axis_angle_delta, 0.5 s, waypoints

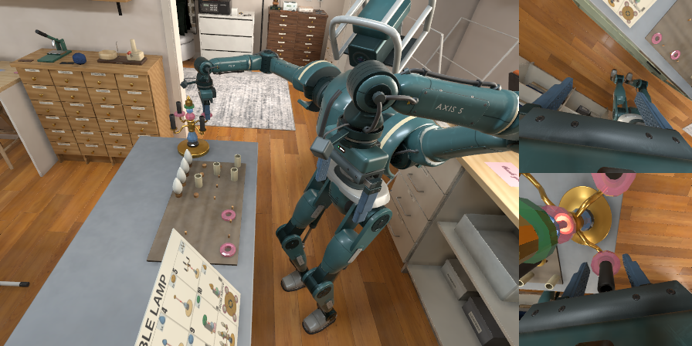R 402 -512 156, 0 0 -100, -11 -99 0, 59. L 370 348 402, 0 0 -100, 0 -100 0, 110. Base. Camera 688 653 763, -34 -71 -62, -92 40 5

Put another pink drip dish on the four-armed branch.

right position: -0.1 0.8 6.7; rotation: 0.03 -0.07 -1.00 1.0
left position: 0.0 0.0 0.0
base: 0.0 0.0 0.0
